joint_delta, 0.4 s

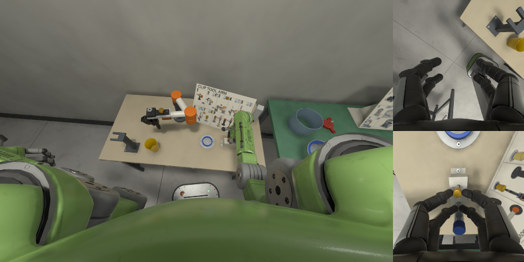R joints 13 -22 60 46 31 -101 28, 438 -278 826, 0 0 -100, 98 -18 0, 15, tips 19 -17 147, 18 14 147, -18 8 147, -18 -8 147. L joints 66 -1 82 37 105 165 155, 266 616 1119, 0 0 -100, 44 -90 0, 65, tips 18 40 146, 18 -40 146, -18 -40 146, -18 40 146. Torso joints 829. Base. Camera 95 -4 1655, 45 -4 -89, -9 -100 0

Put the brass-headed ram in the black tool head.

R500500500500500500500485t500514495i500482493m500482492r500518492 L500500500500500500500501t500500500i500500500m500499500r500501500 B500500500
